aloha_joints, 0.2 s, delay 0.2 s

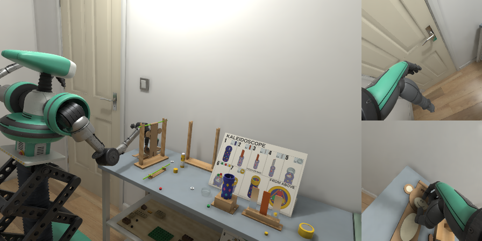R joints 37 13 -11 86 10 -74 11, 635 -217 17, 1 -1 -100, 100 -1 1, 13, tips 17 27 107, 17 66 108, 6 44 65, -10 42 58, -22 41 52. L joints 77 110 -36 112 105 -80 9, 381 462 380, 0 0 -100, -100 0 0, 96, tips 15 12 123, 21 -106 124, 4 -106 125, -13 -107 122, -28 -104 102. Torso joints 208. Base. Camera -552 -1209 677, 81 52 -27, 56 -83 8
[1.352, 1.928, -0.631, 1.954, 1.834, -1.401, 0.162, 1.00, 0.015, 0.012, 0.123, 0.021, -0.106, 0.124, 0.004, -0.106, 0.125, -0.013, -0.107, 0.122, -0.028, -0.104, 0.102, 0.648, 0.224, -0.198, 1.498, 0.178, -1.287, 0.189, 0.14, 0.017, 0.027, 0.107, 0.017, 0.066, 0.108, 0.006, 0.044, 0.065, -0.010, 0.042, 0.058, -0.022, 0.041, 0.052, 0.208, 0.000, 0.000, 0.000]

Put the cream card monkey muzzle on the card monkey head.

[1.352, 1.928, -0.631, 1.954, 1.834, -1.401, 0.162, 1.00, 0.015, 0.012, 0.123, 0.021, -0.106, 0.124, 0.004, -0.106, 0.125, -0.013, -0.107, 0.122, -0.028, -0.104, 0.102, 0.639, 0.229, -0.198, 1.495, 0.194, -1.271, 0.167, 0.00, 0.017, 0.029, 0.105, 0.018, 0.061, 0.106, 0.006, 0.044, 0.065, -0.010, 0.041, 0.059, -0.021, 0.040, 0.053, 0.208, 0.000, 0.000, 0.000]
